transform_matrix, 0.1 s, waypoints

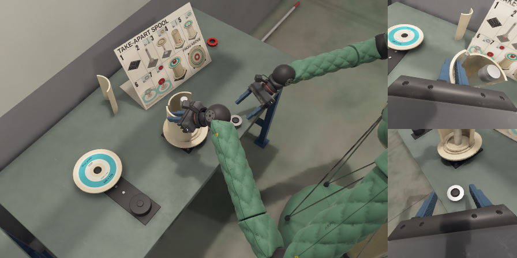R 611 44 84, 41 69 -60, 86 -52 0, 78. L 789 296 199, 84 9 -53, 11 -99 -1, 13. Camera 326 867 1258, 29 -45 -84, -84 -54 -1
right matrix: 0.311 0.856 0.414 0.611 0.510 -0.518 0.687 0.044 0.802 -0.003 -0.598 0.084; gripper: 0.078
left matrix: 0.532 0.106 0.840 0.789 0.052 -0.994 0.092 0.296 0.845 -0.005 -0.534 0.199; gripper: 0.013

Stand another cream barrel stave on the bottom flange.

right matrix: 0.311 0.856 0.413 0.610 0.510 -0.518 0.687 0.043 0.802 -0.003 -0.598 0.085
left matrix: 0.529 0.113 0.841 0.789 0.056 -0.994 0.098 0.290 0.847 -0.004 -0.532 0.197; gripper: 0.000
